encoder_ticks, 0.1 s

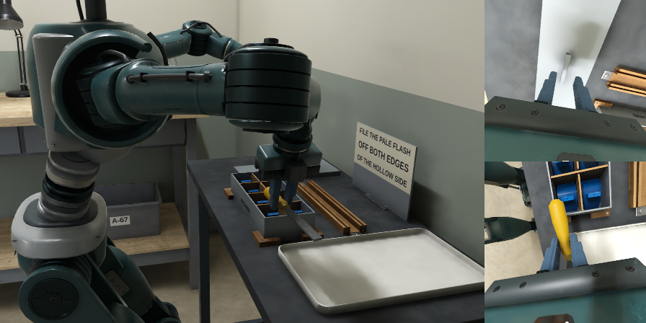R joints 107 63 -116 129 -82 62 -31, 344 -182 111, -1 29 -96, 100 5 0, 19. L joints 104 40 -123 79 -74 69 34, 540 276 80, 0 0 -100, 1 -100 0, 30. Torso joints 386. Base. Camera 42 -955 451, 27 92 -30, 96 -28 1
3266,2765,731,3518,1115,2757,1691,19,3229,2501,652,2949,1205,2837,2430,30,386,0,0,2048

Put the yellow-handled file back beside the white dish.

3278,2916,717,3568,1107,2818,1594,0,3229,2501,652,2949,1204,2836,2430,30,386,0,0,2048
